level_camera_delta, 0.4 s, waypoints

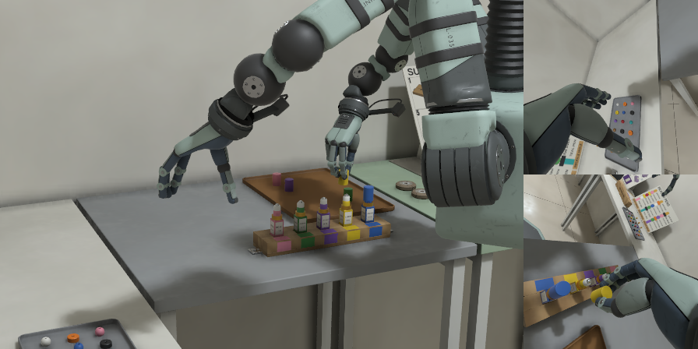R 172 509 1723, 0 100 2, -58 1 -81, 13, tips 11 26 105, 21 51 106, 5 52 105, -8 36 47. L -86 391 1210, 0 100 0, 92 0 -38, 81, tips 13 10 103, 18 -89 104, 3 -89 105, -11 -90 102. Base. Camera 1444, 0 29 96, 100 0 0

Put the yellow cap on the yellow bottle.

R504507471500492500487t503513496i498491497m500495498r500500500 L500500500500500500500 B500500500
